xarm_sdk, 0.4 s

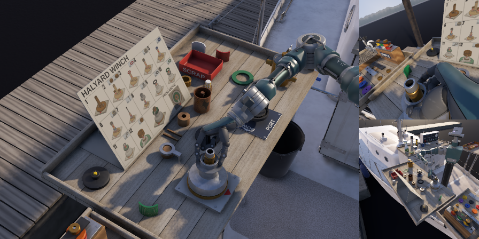R 533 -79 124, 12 81 -58, 99 -13 1, 33, tips 17 13 125, 16 78 125, 7 45 63, -10 43 55, -22 42 51. Base. Camera 584 729 1094, 3 -70 -71, -100 -6 1
arm.set_servo_cartesian([532.6, -78.8, 123.7, 178.6, -54.4, 83.4])
arm.set_gripper_position(294)
arm.move_thumb(17.0, 13.2, 124.7)
arm.move_index(16.2, 78.0, 125.5)
arm.move_middle(6.5, 44.7, 62.7)
arm.move_ring(-10.2, 43.3, 55.5)
arm.move_little(-21.8, 41.6, 51.0)
base.move(0.0, 0.0, 0.0)

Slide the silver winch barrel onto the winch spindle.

arm.set_servo_cartesian([531.6, -97.2, 125.0, 179.4, -53.0, 79.9])
arm.set_gripper_position(346)
arm.move_thumb(16.6, 7.1, 124.2)
arm.move_index(16.4, 84.0, 125.5)
arm.move_middle(6.5, 44.2, 64.6)
arm.move_ring(-10.2, 42.4, 57.4)
arm.move_little(-21.1, 40.8, 51.7)
base.move(0.0, 0.1, 0.0)
